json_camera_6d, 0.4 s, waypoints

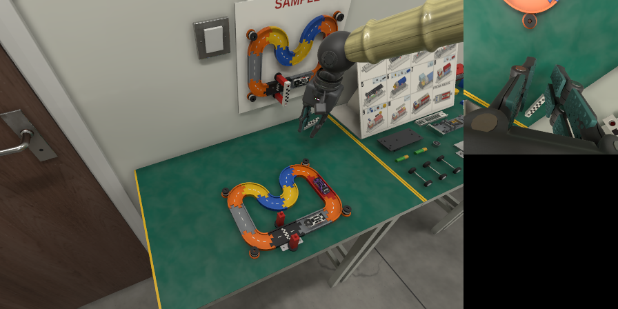R 231 -84 738, -2 62 79, -81 -47 34, 24. Base. Camera 583, -5 -69 -72
{"arm": {"position": [0.231, -0.084, 0.738], "rotation": [-0.582, 0.631, -0.513, -0.813, -0.470, 0.344], "gripper": 0.024}, "base": [0.000, 0.000, 0.000]}

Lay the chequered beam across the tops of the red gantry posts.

{"arm": {"position": [0.264, -0.140, 0.823], "rotation": [-0.812, 0.490, -0.317, -0.583, -0.669, 0.460], "gripper": 0.024}, "base": [0.000, 0.000, 0.000]}
